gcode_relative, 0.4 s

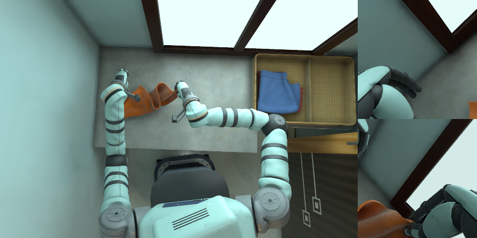R 523 4 934, 26 22 -94, 95 9 29, 0, tips 13 32 105, 18 41 105, 4 38 105. L 581 214 907, 0 0 -100, -100 5 0, 51, tips 12 -8 104, 17 -71 105, 4 -71 106. Base. Camera 279 29 1989, 11 -2 -99, -11 -99 0

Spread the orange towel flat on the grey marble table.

T1 G91 G1 X-11.2 Y-22.4 Z47.8 A-3.4 B-4.9 C0.2 S0.0
T2 G91 G1 X0.0 Y0.0 Z0.0 A0.0 B0.0 C0.0 S50.5
